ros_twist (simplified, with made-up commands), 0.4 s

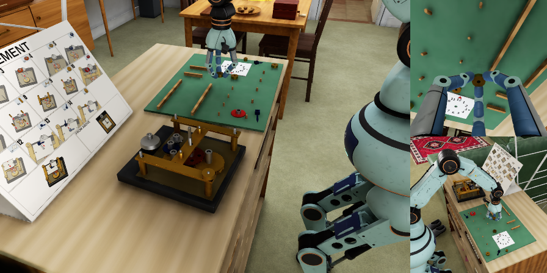R 480 -99 61, 0 0 -100, 99 -11 0, 20, tips 0 -18 146, 15 9 146, -16 10 146. Base. Camera 240 786 500, 25 -75 -61, -95 -31 -1

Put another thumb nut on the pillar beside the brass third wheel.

twist: {linear: {x: 0.023, y: 0.240, z: 0.044}, angular: {x: -0.01, y: -0.01, z: 1.61}}
gripper: {position: 0.005}
thumb: {thumb_x: 0.000, thumb_y: 0.000, thumb_z: 0.000}
index: {index_x: 0.000, index_y: 0.000, index_z: 0.000}
middle: {middle_x: 0.000, middle_y: 0.000, middle_z: 0.000}
cmd_vel: {linear: {x: 0.000, y: 0.000}, angular: {z: 0.000}}
